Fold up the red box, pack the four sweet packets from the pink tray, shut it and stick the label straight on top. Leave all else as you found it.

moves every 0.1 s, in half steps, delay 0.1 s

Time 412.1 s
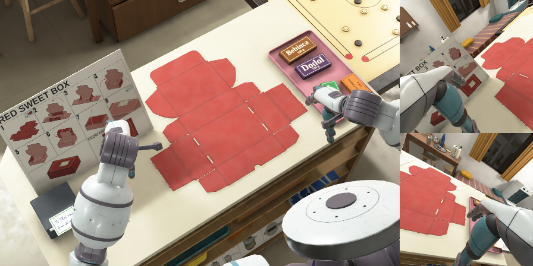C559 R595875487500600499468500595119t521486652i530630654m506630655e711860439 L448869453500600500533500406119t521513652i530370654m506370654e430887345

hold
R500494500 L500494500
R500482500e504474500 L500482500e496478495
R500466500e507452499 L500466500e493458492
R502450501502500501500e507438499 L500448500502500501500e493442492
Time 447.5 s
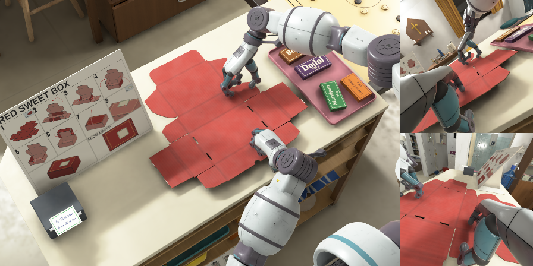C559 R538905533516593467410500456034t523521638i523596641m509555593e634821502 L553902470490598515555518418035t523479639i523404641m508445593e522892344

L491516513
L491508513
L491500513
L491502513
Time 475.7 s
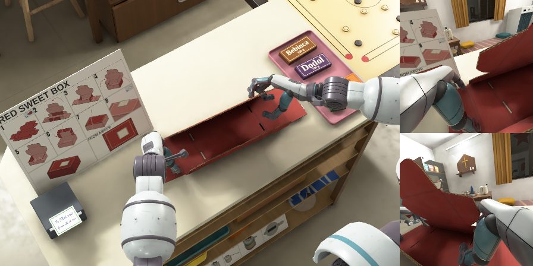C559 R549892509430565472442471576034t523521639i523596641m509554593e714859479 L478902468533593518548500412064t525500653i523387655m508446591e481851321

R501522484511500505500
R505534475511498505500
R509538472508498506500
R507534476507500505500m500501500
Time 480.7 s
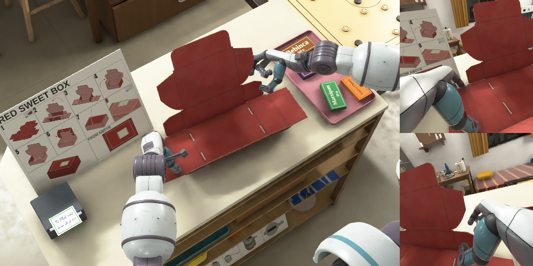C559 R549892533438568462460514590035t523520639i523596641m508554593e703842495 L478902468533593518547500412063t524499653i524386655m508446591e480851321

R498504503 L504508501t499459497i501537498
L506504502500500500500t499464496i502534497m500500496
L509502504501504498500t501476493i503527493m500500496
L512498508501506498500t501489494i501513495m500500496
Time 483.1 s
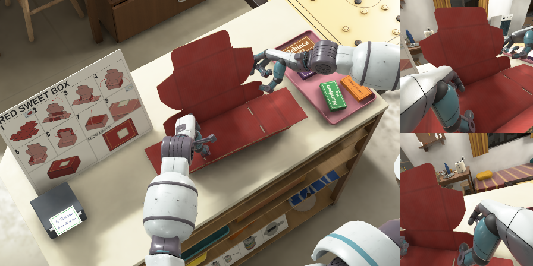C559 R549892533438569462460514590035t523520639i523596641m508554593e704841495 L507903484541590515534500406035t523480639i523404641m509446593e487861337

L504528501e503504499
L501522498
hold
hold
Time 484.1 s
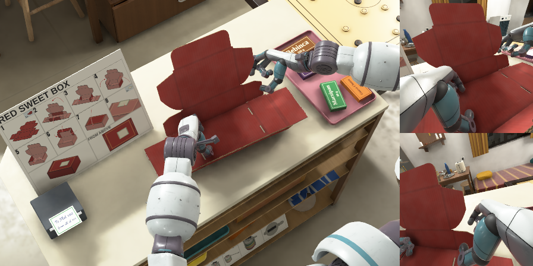C559 R550891533438569462460513590035t523520639i523596641m508554593e704841495 L507905485541590515533500406035t524480639i523404640m509446593e487861337

hold
Lt498500502
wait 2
R501510496503504499500 L503524499t497500502
R502522489506510499500 L503526499
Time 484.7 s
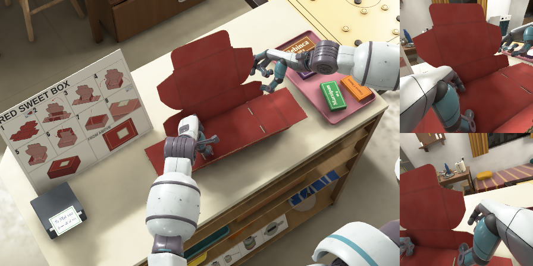C559 R550891533438569462460513591035t523520639i523596641m508554593e705841495 L507905485541590515533500406035t524480639i523404641m509446593e487861338

R506538477512518501500 L503530499
R508546471516524501500 L503534499
R509550462515522503500
R510544461514518505500e518562452 L503536499
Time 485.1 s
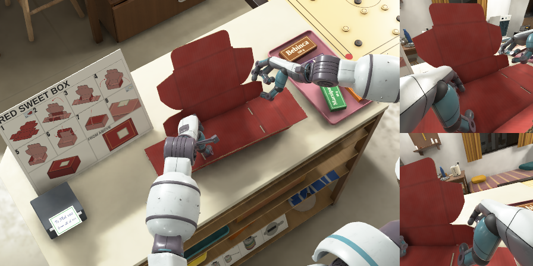C559 R552898528434572476472505596035t523520639i523596641m508554593e708853487 L507905485542590515533500406035t524480639i523404641m509446593e487861338

R516530455509504504500
R519514448503488502500
R513498446499478502500
R504490445500474500500 Lt496500502
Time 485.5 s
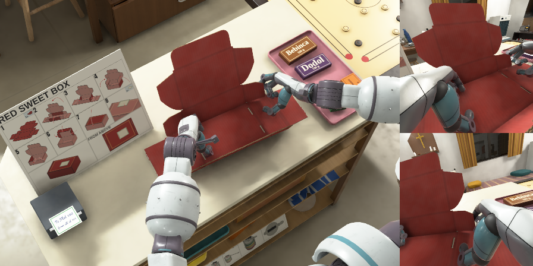C559 R555903518433571480471500596035t523520639i523597641m508554593e713855483 L507905485542590515533500406035t524480639i523404641m509446593e487861338

R487488448501474498500 Li499500501
R471492451502478494500
R454496461504484488500e456486528
R444500469507490483500i500498499e436494529
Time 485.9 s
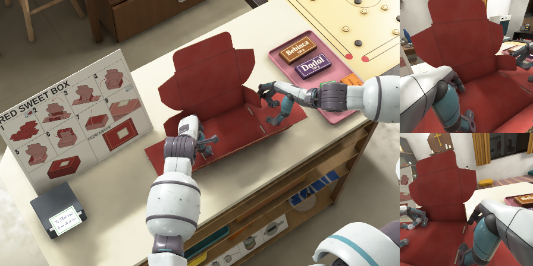C559 R553900507438573471457499590035t523520639i523597641m508554593e711852487 L507905485541590515533500406035t524480639i523404641m509446593e487861338

R436502480510494478500
R435506485511498476500 Lt496499501
R450504495508500481500
R471504500505500489500 Lt495499501
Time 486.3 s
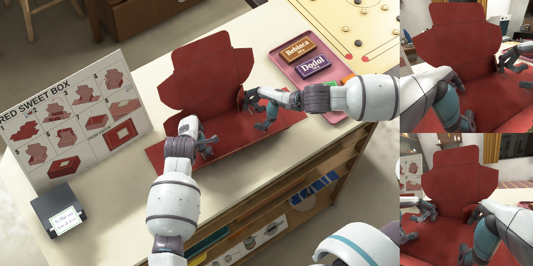C559 R541901502450583474453499588034t523520639i523595640m508554593e696853491 L507905485541590515533500406035t524480639i523404641m509446593e487861338

R488504506502500494500i500501501
L503536499
R503504507500500500500
R511504505498500503500 Lt495498501
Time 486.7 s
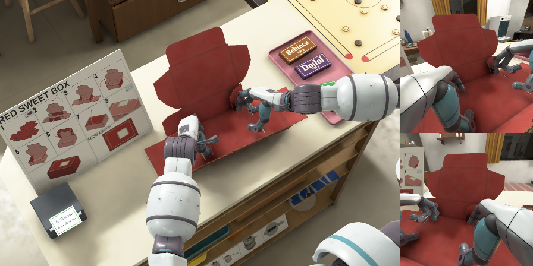C559 R539901502453585475453500589035t523520639i523595641m508554593e694852492 L507905485541590515534500406035t524480638i523404641m509446593e487861338

R530502509493502510500
R544500513493504514500
R555502516491506516500e573492482
R553504515491506516500 Li499500501
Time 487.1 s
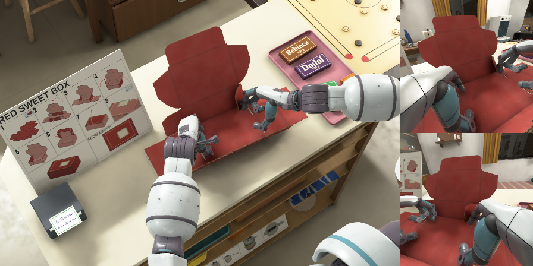C559 R546900503447580474455499589035t523520639i523596641m508554593e705852489 L507905485541590515534501406035t524480638i523404641m509446593e487861338

R553510515492508512500
R556516514494510508500
R566514521497514508500
R575514525497518508500e574494466
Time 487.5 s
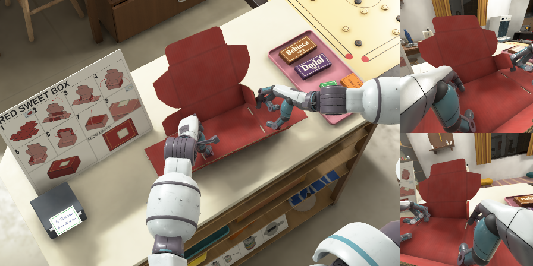C559 R558901506439575474461500592035t523520639i523596641m508554593e718851483 L507905485541590515534501406035t524480638i523404641m509446593e487861338

R584512526497522508500e578490461
R587510519497524505500e577490458 Lt496497501
R572512491498518503500e564496459
R547512464
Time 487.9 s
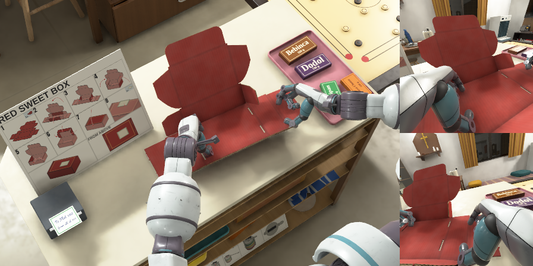C559 R575902510432571483475500597035t523520639i523596641m508554593e733849475 L507905485541590515534501406035t524480638i523404641m509446593e487861338

R512510450499502502500 Li499501502
R489508453
R463508465
R452506479
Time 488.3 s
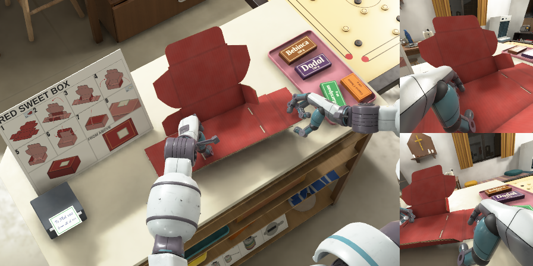C559 R578903500431570484477500597035t523520639i523596641m508554593e734854471 L507905485541590516534501406035t524480638i523404641m509446593e487861337

R462504491
R483504500
hold
Lt496496500
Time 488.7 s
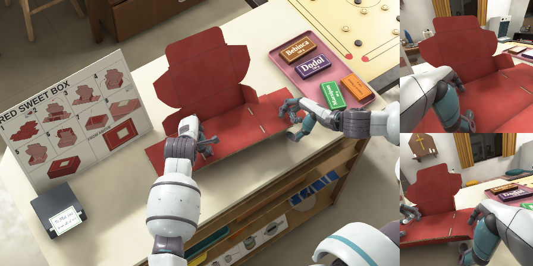C559 R572904498431571484477500597035t523520639i523596641m508554593e730857471 L507905485541590516534501406035t524480638i523404641m509446593e487861337

hold
Li499500501
hold
R497506505
hold
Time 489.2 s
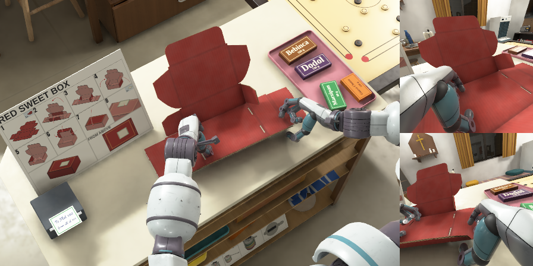C559 R572904498431571484477500597035t523520639i523596641m508554593e730857471 L507905485541590516534501406034t524479638i523404641m509446593e487861337

hold
hold
R481500524e483498515 Li498499501
R467498545e467500523
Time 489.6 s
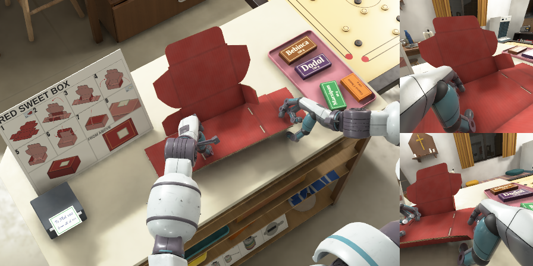C559 R571904499431571484477500597035t523520639i523596641m508554593e729857472 L507905485541590516534501406034t524479638i523404641m509446593e487861337

R451498554e453504526
R445500545t500501500e447510524
R437498527501496496500e439508528
R431500508502490489500e433504534
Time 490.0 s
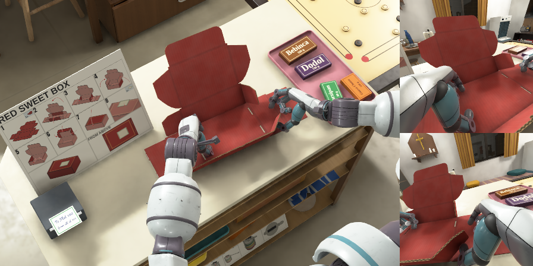C559 R561903507432571483476500597035t522520639i523596641m508554593e719858478 L507905485541590516534501406034t524479638i523404640m509446593e487861337

R425500492506480485500e427492539
R426502481506474480500e423484544
R432502472509472477500t502500500e422478546
R440502471509472477500e428478541 Li498500502
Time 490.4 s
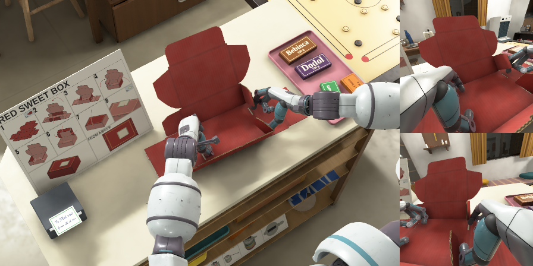C559 R548902503444580476460499592034t522521639i523596641m508554593e704855487 L507905485541590516534501406034t524479638i523404640m509446593e487861337

R460502480506482485500e451486525
R480504494503494492500t502500499e476494510
R488506499504500491500i500500499 Li498499502
R477502501507500486500
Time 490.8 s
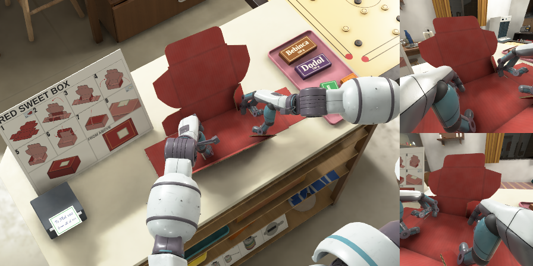C559 R543902500453585475453500588033t524521639i523595641m508554593e697853490 L507905485541590516534502406034t524479638i523404641m509446593e487861337

R461500500511500476500t500499500
R451500498517500468500i500501500
R446498494519498465500
R445500489519496465500t500499501
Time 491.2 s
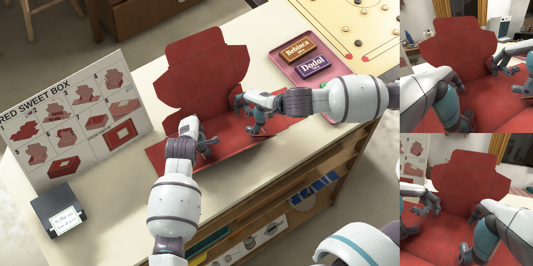C559 R536902500470594484452500588034t524521639i523596640m508554593e681852494 L507905485541590516534502406034t524479638i523404641m509446593e487861337

R445502484519494465500i500501501e388478515
R448502481520490468500t499499501e393474511 Li498498502
R463500487517480475500t499500500
R480502494513472485500i500499500
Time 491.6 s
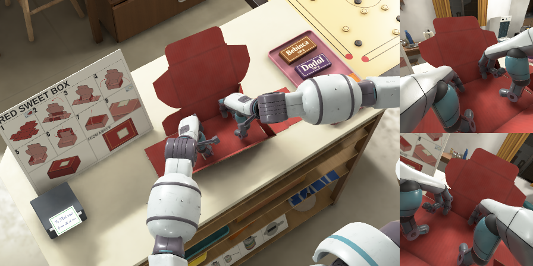C559 R527902496492600495445499584035t523520640i523597641m508554593e661848497 L507905485541590516534502406034t524479638i523404641m509446593e487861337

R497502501510466490500
R505504503506462495500
R505504506505462496500
R505504506505462496500e523470516
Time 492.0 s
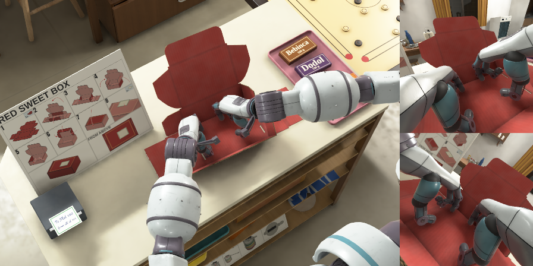C559 R528902496498600501426498567035t523520639i523596641m508554593e664844499 L507905485541590516534502406034t524479638i523404641m509446593e487861337

R504504505505462496500e519468518
R505504506503462495500
R507506505503462495500
R504502505505462496500
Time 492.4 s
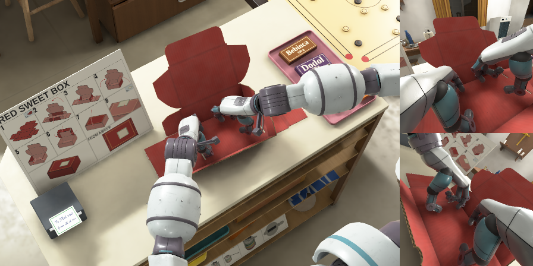C559 R530902497501600505411498545035t523520639i523596641m508554593e667838502 L507905485541590516534502406034t524479638i523404641m509446593e487861337

R504504505505462496500
R505508506503464495500
R504520505502476497500
R499532504499488497500
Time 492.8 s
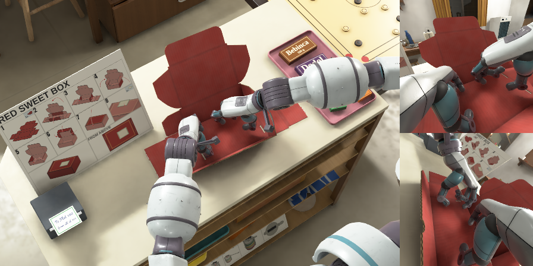C559 R531902497501600509403499523035t523520639i523596641m508554593e669833504 L507905485541590516534502406034t524479638i523404641m509446593e487861337

R499538502498496499500
R497526505e499504497
R499522502 Li498497502
Ri500501501 Lt496497501
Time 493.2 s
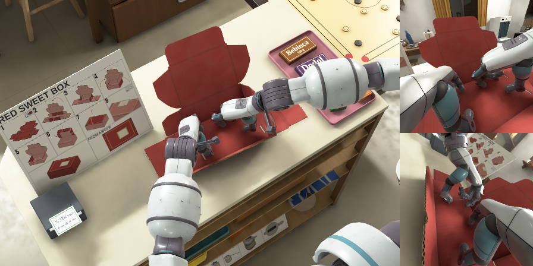C559 R531905497501600509402499521034t523520639i523595640m508554593e669834503 L507905485541590517534502406034t524478638i523404641m509446593e487861337

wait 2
R498522503 L502528501
R498526503t501500501i500501501 L500520500i498498502
R498530503 L497508498t496499501
R498534503 L487494494498498496500i499499502
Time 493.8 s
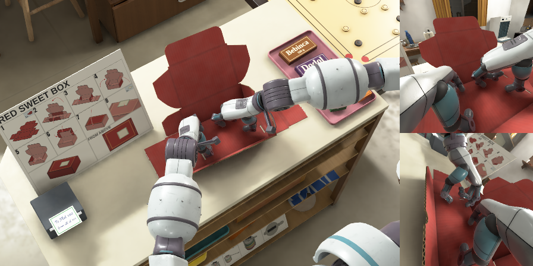C559 R531905497501600509402499521034t523520639i523595640m508554593e669834503 L507905485541590516534501406033t523477638i523403641m509446593e487861337

R498536503i500502502 L458492481500494493500
R501538503 L425492465504488488500t501502501i499502500
L407498455506486485500t503503500i501502498
Ri499503503 L409498456506484485500
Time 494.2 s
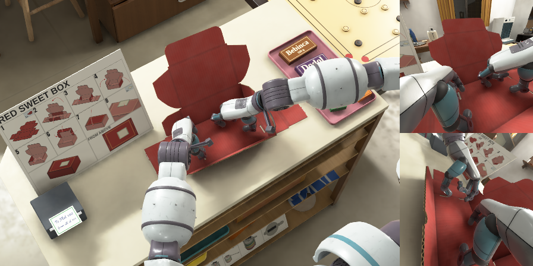C559 R531905497501600509402499521035t523519639i523595640m508554593e669834503 L498903479544587520539501408033t521478639i523403643m509446593e485858328

Rt501501502 L422502468506482485500
Rt501502502 L438502484509478484500
Ri499504503 L456506501511472484500
L465508515511468484500
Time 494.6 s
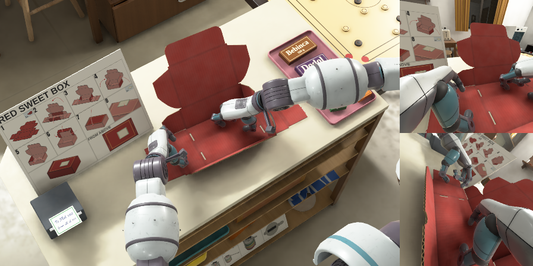C559 R531905497501600509402499521035t523519639i523594640m508554593e669834503 L484901474550581531552501414035t523479639i523404641m509446593e485857321

Ri499505503 L473510525511468484500
L472508534510472485500e518526510
Rt501503502 L473506550506482492500
Ri499506503 L479504563502492497500
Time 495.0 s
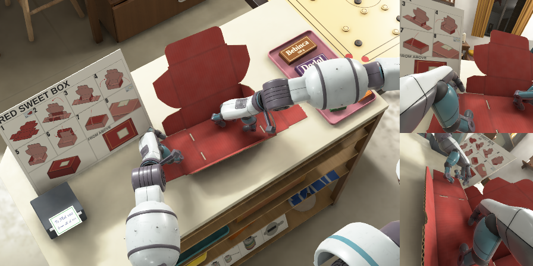C559 R531905497501600509402499521035t523519639i523594640m508554593e669834503 L479901479551572547568500427035t523479639i523404641m509446593e488862323

L500506560
L524510543
Ri499507503 L540514520500502500500
Rt501504501 L543516498501506498500
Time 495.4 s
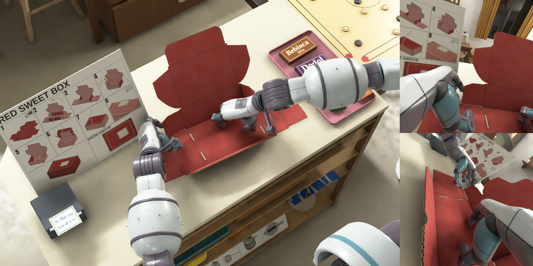C559 R531905497501600509402499521035t523519639i523595640m508554593e669834503 L481902489551572548569500428035t523479639i523404641m509446593e490866331

L540508477501514498500
Ri499507503 L535498463501522498500
Rt501504501i499508503 L544494465501528498500i500503499
L552492478498528499500i500505499
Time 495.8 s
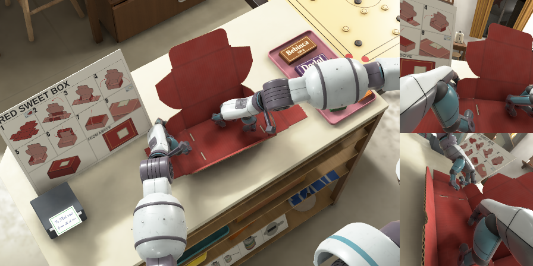C559 R531905497501600509402499521034t523520639i523595640m508554593e669834503 L488901483555571544561501421037t523479639i523400641m509446592e489863324

Rt502505501 L558490496496524502500i500505499
Ri499508503 L555492511493520507500i500504500
L555498526491514513500e493496534
Rt502505500i499508503 L551500535489508516500
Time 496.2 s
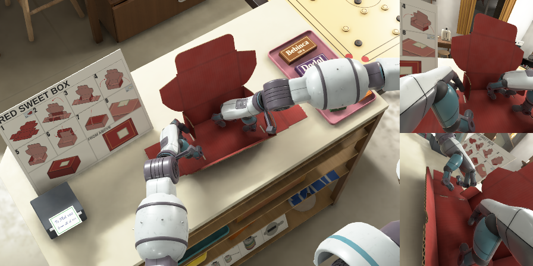C559 R531905497500600509402498521034t523520639i523595640m508554593e669835503 L501899481558574533549501413034t523479639i523405640m509446593e487862327

L539506532491502513500
L521506522493500510500
Ri499509503 Li499499500
Rt501504501
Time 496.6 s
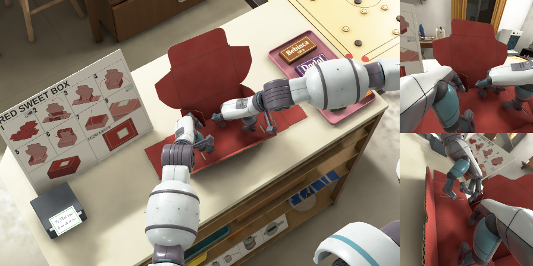C559 R531905497500600509402498521033t523522638i523595640m508554593e669835503 L508899486552581528547500412033t523479639i523407641m509446593e488863333

L492506502i499498500
Rt500503501 L485506497502500497500
Rt500502501i499510504 L473504483503498492500i499498500
Rt499502501 L460506473505494489500
